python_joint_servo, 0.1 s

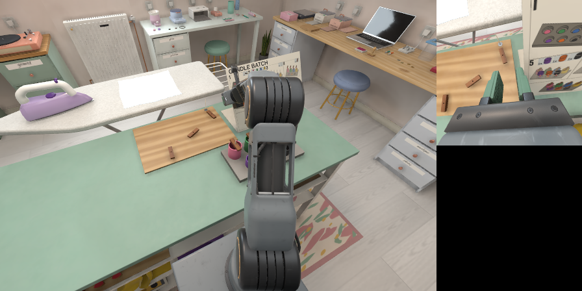R joints 27 35 89 61 23 102, 650 -232 175, 74 0 -67, 0 -100 0, 28. Torso joints 461. Base. Head -26 48. Camera 11 132 687, 60 -29 -74, -44 -90 0
arm.servo_j([0.473, 0.609, 1.559, 1.066, 0.393, 1.779])
arm.gripper.move(0.028)
torso.move(0.461)
base.move(0.000, 0.000, 0.000)
head.move(-0.455, 0.838)

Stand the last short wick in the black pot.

arm.servo_j([0.401, 0.717, 1.361, 0.876, 0.354, 2.051])
